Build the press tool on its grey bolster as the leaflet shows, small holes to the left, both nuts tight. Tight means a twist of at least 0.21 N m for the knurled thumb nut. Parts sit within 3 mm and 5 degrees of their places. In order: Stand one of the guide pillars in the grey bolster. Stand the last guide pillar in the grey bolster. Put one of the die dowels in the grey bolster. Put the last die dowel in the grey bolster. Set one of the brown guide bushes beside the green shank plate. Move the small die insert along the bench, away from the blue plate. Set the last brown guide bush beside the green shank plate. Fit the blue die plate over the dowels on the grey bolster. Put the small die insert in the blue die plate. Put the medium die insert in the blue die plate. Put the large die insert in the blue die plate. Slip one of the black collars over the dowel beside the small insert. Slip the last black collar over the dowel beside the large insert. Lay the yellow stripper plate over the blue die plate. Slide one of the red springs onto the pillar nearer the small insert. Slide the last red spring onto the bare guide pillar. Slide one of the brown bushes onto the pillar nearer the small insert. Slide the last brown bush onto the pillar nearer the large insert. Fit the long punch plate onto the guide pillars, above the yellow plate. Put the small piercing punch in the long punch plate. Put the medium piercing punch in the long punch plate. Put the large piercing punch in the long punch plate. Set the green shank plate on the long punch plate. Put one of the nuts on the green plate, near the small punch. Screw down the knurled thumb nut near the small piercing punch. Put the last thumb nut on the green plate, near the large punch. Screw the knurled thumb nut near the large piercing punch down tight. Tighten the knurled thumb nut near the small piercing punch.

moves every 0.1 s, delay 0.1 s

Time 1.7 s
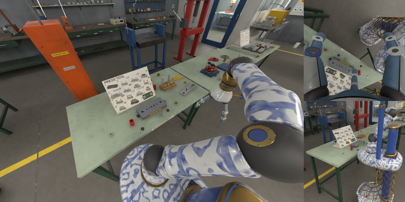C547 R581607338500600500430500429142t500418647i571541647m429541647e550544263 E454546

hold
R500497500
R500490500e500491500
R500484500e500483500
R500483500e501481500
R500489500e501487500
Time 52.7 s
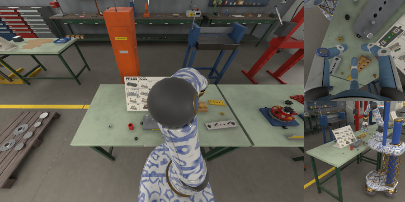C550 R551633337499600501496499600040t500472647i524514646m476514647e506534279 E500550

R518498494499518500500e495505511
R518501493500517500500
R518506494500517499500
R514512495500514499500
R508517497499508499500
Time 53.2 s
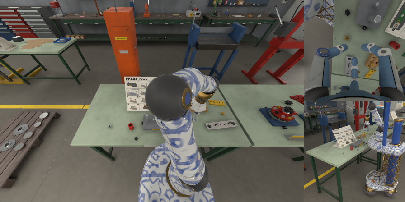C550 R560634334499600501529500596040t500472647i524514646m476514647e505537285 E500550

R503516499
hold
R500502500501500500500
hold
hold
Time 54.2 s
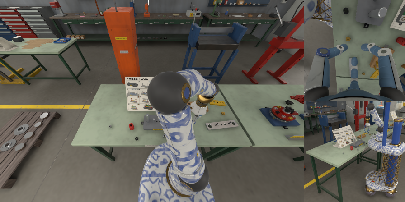C550 R563639333500600500536500593040t500472647i524514646m476514647e507538289 E500550

B499517500
B499520500
B499524500
B499527500
B499530500
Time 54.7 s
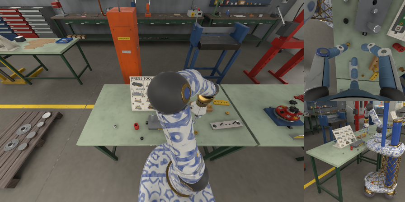C550 R562639333500600500536500593040t500472647i524514646m476514647e507538289 E500550

B498532500
B498535500
B498538500
B498541500
B498543501
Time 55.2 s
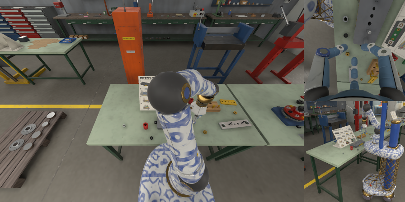C550 R563639333500600500536500593040t500472647i524514646m476514647e506538289 E500550

B498545501
B498547500
B498550500
B497551500
B497552500
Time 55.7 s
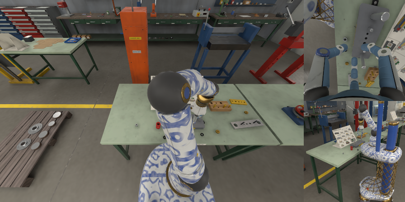C550 R563639333500600500536500593040t500472647i524514646m476514647e509538289 E500550

B497552500
R500500500 B498554500
B497555500
B497556501
B497555501
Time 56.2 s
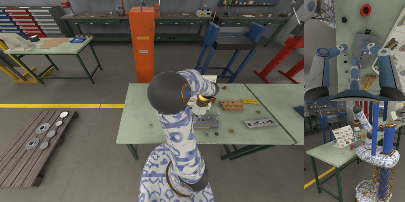C550 R563639333500600500536500593040t500472647i524514646m476514647e509538289 E500550

B498556500
B497556500
B497555500
B497554500
B498554500
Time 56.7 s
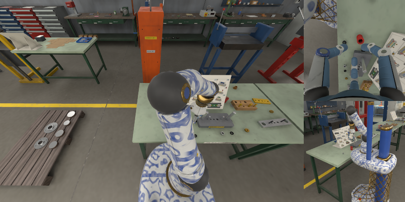C550 R563639333500600500536500593040t500472647i524514646m476514647e509538289 E500550

B498553500
B497552500
B497550500
B498548501
B498547501
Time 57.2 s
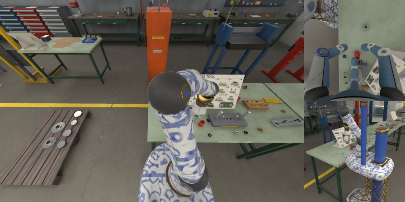C550 R563639333500600500536500593040t500472647i524514646m476514647e506538289 E500550

B498544500
B498542500
B498540500
B498537500
B498534500
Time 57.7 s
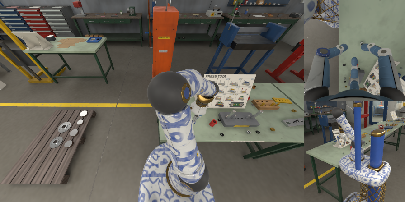C550 R563639333500600500536500593040t500472647i524514646m476514647e508538289 E500550

B498532500
B499529500
B499525500
B499522500
B499519500
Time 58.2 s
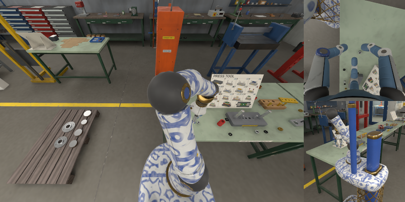C550 R563639333500600500536500593040t500472647i524514646m476514647e507538289 E500550

B499516500
B499512500
B500509500
B500505500
hold
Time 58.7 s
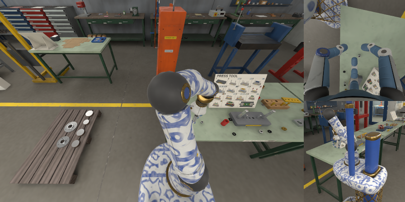C550 R563639333500600500536500593040t500472647i524514646m476514647e506538289 E500550

B500502496
B500505489
B500509482
B500512476
B500515468
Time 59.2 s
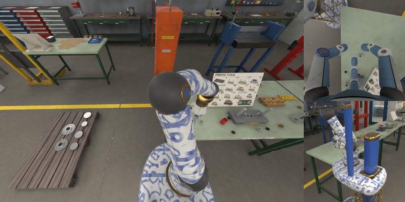C550 R562639333500600500536500593040t500472647i524514646m476514647e506538288 E500550

B501518462
B501522455
B501525449
B501528443
B502530438
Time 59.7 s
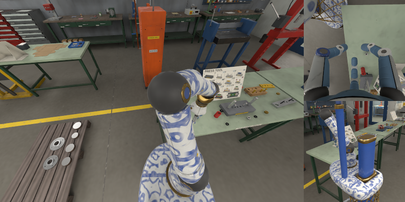C550 R563639333500600500536500593040t500472647i524514646m476514647e507538288 E500550

B502532434
B502534429
B502536426
B503538421
B503540418
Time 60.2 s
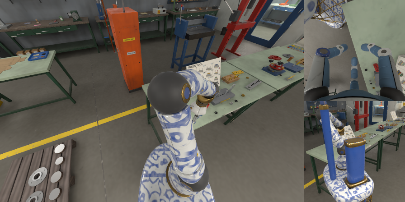C550 R562639333500600500536500593040t500472647i524514646m476514647e507538288 E500550

B503541417
B503542415
B504542413
B504542413
B503542413
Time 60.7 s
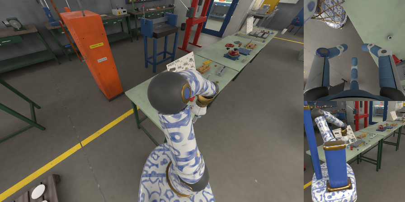C550 R563639333500600500536500593040t500472647i524514646m476514647e507538288 E500550

B503542413
B503542414
B503540417
B503539419
B503538421
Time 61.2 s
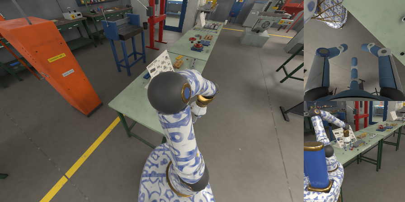C550 R563639333500600500536500593040t500472647i524514646m476514647e507538288 E500550

B503537424
B502535429
B502533433
B502530437
B501527443
